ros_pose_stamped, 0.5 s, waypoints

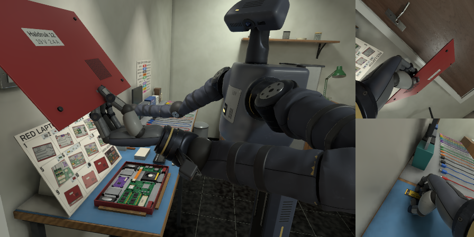R 560 -720 -4, 33 -11 -94, -28 -96 1, 12, tips 18 27 106, 18 66 108, 7 43 75, -10 41 66, -22 39 59. L 482 322 443, 49 -14 86, -86 3 50, 0, tips 15 -41 124, 22 -53 125, 3 -51 125, -12 -48 117, -28 -53 108. Base. Camera 384 724 522, -11 -95 -29, -99 10 4
right_pose: {position: {x: 0.5598, y: -0.7198, z: -0.0037}, orientation: {x: 0.975, y: -0.138, z: 0.172, w: 0.030}}
right_gripper: {position: 0.0125}
right_thumb: {thumb_x: 0.0176, thumb_y: 0.0270, thumb_z: 0.1062}
right_index: {index_x: 0.0177, index_y: 0.0657, index_z: 0.1080}
right_middle: {middle_x: 0.0065, middle_y: 0.0432, middle_z: 0.0745}
right_ring: {ring_x: -0.0101, ring_y: 0.0406, ring_z: 0.0658}
right_little: {little_x: -0.0217, little_y: 0.0388, little_z: 0.0593}
left_pose: {position: {x: 0.4817, y: 0.3218, z: 0.4431}, orientation: {x: 0.226, y: 0.139, z: 0.659, w: 0.703}}
left_gripper: {position: 0.0000}
left_thumb: {thumb_x: 0.0153, thumb_y: -0.0409, thumb_z: 0.1238}
left_index: {index_x: 0.0215, index_y: -0.0530, index_z: 0.1246}
left_middle: {middle_x: 0.0035, middle_y: -0.0505, middle_z: 0.1249}
left_ring: {ring_x: -0.0121, ring_y: -0.0477, ring_z: 0.1173}
left_little: {little_x: -0.0275, little_y: -0.0532, little_z: 0.1082}
base: {forward: 0.0000, left: 0.0000, turn_left: 0.000}

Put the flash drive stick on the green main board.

right_pose: {position: {x: 0.5595, y: -0.7205, z: -0.0057}, orientation: {x: 0.975, y: -0.138, z: 0.171, w: 0.031}}
right_gripper: {position: 0.0059}
right_thumb: {thumb_x: 0.0178, thumb_y: 0.0300, thumb_z: 0.1062}
right_index: {index_x: 0.0183, index_y: 0.0580, index_z: 0.1066}
right_middle: {middle_x: 0.0065, middle_y: 0.0432, middle_z: 0.0731}
right_ring: {ring_x: -0.0102, ring_y: 0.0404, ring_z: 0.0654}
right_little: {little_x: -0.0211, little_y: 0.0393, little_z: 0.0583}
left_pose: {position: {x: 0.4817, y: 0.3210, z: 0.4438}, orientation: {x: 0.226, y: 0.138, z: 0.660, w: 0.703}}
left_thumb: {thumb_x: 0.0188, thumb_y: -0.0799, thumb_z: 0.0997}
left_index: {index_x: 0.0191, index_y: -0.0315, index_z: 0.1137}
left_middle: {middle_x: 0.0053, middle_y: -0.0366, middle_z: 0.1169}
left_ring: {ring_x: -0.0116, ring_y: -0.0451, ring_z: 0.1158}
base: {forward: 0.0002, left: 0.0000, turn_left: 0.000}
